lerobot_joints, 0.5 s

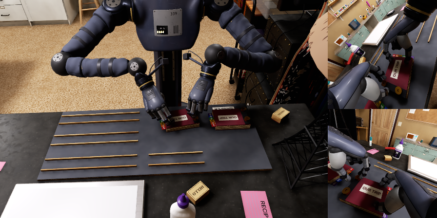R joints 63 41 -80 124 32 -62 88, 482 -14 813, 3 44 -90, 99 13 9, 47, tips 16 16 125, 23 78 125, 6 78 125, -10 40 66, -22 40 59. L joints 50 38 -52 123 47 -84 34, 478 87 832, 0 0 -100, -84 54 0, 22, tips 16 -28 124, 24 -66 125, 6 -65 125, -10 -40 66, -21 -39 60. Torso joints 572. Base. Camera 1180 -25 1491, -74 -1 -68, 2 100 -4
{"right_j1.pos": 62.6, "right_j2.pos": 41.0, "right_j3.pos": -79.5, "right_j4.pos": 123.6, "right_j5.pos": 31.6, "right_j6.pos": -61.7, "right_j7.pos": 88.0, "right_grip.pos": 49, "right_thumb_x.pos": 15.8, "right_thumb_y.pos": 16.2, "right_thumb_z.pos": 124.5, "right_index_x.pos": 23.3, "right_index_y.pos": 77.7, "right_index_z.pos": 125.2, "right_middle_x.pos": 6.5, "right_middle_y.pos": 78.0, "right_middle_z.pos": 125.2, "right_ring_x.pos": -9.7, "right_ring_y.pos": 40.0, "right_ring_z.pos": 66.0, "right_little_x.pos": -21.7, "right_little_y.pos": 39.5, "right_little_z.pos": 59.4, "left_j1.pos": 49.7, "left_j2.pos": 38.5, "left_j3.pos": -52.0, "left_j4.pos": 123.2, "left_j5.pos": 46.9, "left_j6.pos": -83.6, "left_j7.pos": 33.8, "left_grip.pos": 23, "left_thumb_x.pos": 15.5, "left_thumb_y.pos": -28.1, "left_thumb_z.pos": 124.5, "left_index_x.pos": 23.7, "left_index_y.pos": -65.6, "left_index_z.pos": 125.4, "left_middle_x.pos": 6.3, "left_middle_y.pos": -65.4, "left_middle_z.pos": 124.9, "left_ring_x.pos": -10.1, "left_ring_y.pos": -39.9, "left_ring_z.pos": 66.1, "left_little_x.pos": -21.4, "left_little_y.pos": -39.5, "left_little_z.pos": 59.5, "t1.pos": 571.7, "forward.pos": 0.0, "left.pos": 0.0, "turn_left.pos": 0.0}

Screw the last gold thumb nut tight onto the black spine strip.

{"right_j1.pos": 61.5, "right_j2.pos": 40.7, "right_j3.pos": -80.2, "right_j4.pos": 123.0, "right_j5.pos": 29.4, "right_j6.pos": -61.4, "right_j7.pos": 88.4, "right_grip.pos": 50, "right_thumb_x.pos": 7.8, "right_thumb_y.pos": 14.2, "right_thumb_z.pos": 123.5, "right_index_x.pos": 23.3, "right_index_y.pos": 77.6, "right_index_z.pos": 125.2, "right_middle_x.pos": 6.4, "right_middle_y.pos": 78.3, "right_middle_z.pos": 125.1, "right_ring_x.pos": -9.8, "right_ring_y.pos": 40.0, "right_ring_z.pos": 65.6, "right_little_x.pos": -21.6, "right_little_y.pos": 39.6, "right_little_z.pos": 59.5, "left_j1.pos": 48.0, "left_j2.pos": 38.4, "left_j3.pos": -52.8, "left_j4.pos": 120.0, "left_j5.pos": 45.4, "left_j6.pos": -80.0, "left_j7.pos": 31.6, "left_grip.pos": 24, "left_thumb_x.pos": 15.7, "left_thumb_y.pos": -28.0, "left_thumb_z.pos": 124.7, "left_index_x.pos": 23.8, "left_index_y.pos": -65.6, "left_index_z.pos": 125.8, "left_middle_x.pos": 6.3, "left_middle_y.pos": -65.5, "left_middle_z.pos": 125.0, "left_ring_x.pos": -10.4, "left_ring_y.pos": -40.0, "left_ring_z.pos": 65.6, "left_little_x.pos": -21.1, "left_little_y.pos": -39.5, "left_little_z.pos": 59.5, "t1.pos": 571.0, "forward.pos": 0.0, "left.pos": 0.0, "turn_left.pos": 0.0}
